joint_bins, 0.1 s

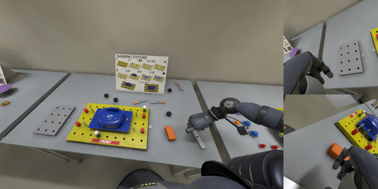R joints 94 103 -120 121 116 -58 -84, 281 -357 60, 0 1 -100, 6 100 1, 23, tips 16 20 106, 16 73 108, 6 43 74, -10 40 66, -21 39 60. L joints 87 111 -65 125 91 -73 21, 361 470 303, 0 0 -100, -100 -9 0, 20, tips 15 -23 124, 15 -71 125, 6 -43 74, -10 -40 66, -21 -39 60. Torso joints 736. Base. Head -14 46. Camera 128 -19 599, 67 -16 -72, -24 -97 0

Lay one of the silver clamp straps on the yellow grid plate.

126 129 125 122 130 128 118 62 128 128 128 128 128 128 128 128 128 128 128 128 128 128 128 128 128 128 128 128 128 128 52 128 128 128 128 128 128 128 128 128 128 128 128 128 128 128 128 128 128 128 128 128
